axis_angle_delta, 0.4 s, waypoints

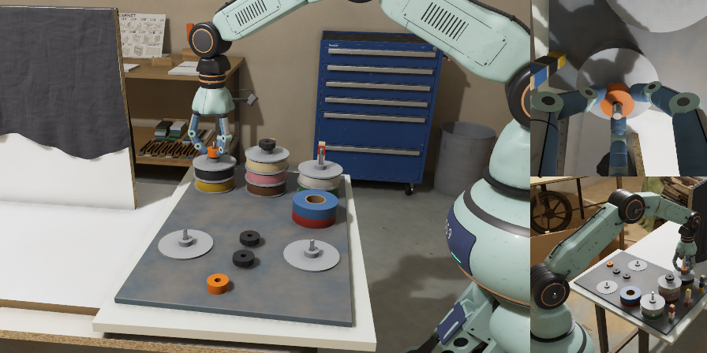R 600 -192 163, -1 0 -100, 30 95 0, 29, tips 0 -22 146, 19 10 146, -20 11 146. Base. Camera 411 840 554, 6 -91 -41, -100 -7 2

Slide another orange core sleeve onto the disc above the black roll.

position: 0.0 0.0 -0.6; gripper: 3.6; thumb: 0.0 -0.4 0.0; index: 0.4 0.2 0.0; middle: -0.4 0.2 0.0
